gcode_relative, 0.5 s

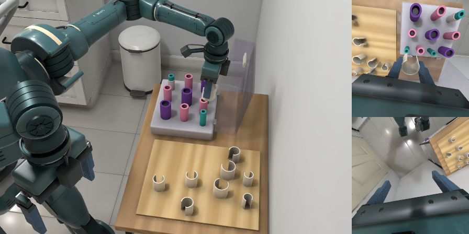R 404 -103 443, 0 0 -100, 0 100 0, 110. L 357 520 183, -8 -3 -100, -25 97 -1, 41. Base. Camera 765 -342 1040, -36 59 -72, 86 52 0

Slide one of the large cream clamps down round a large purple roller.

T2 G91 G1 X-49.5 Y96.9 Z-8.2 A0.5 B2.2 C10.8 S30.9
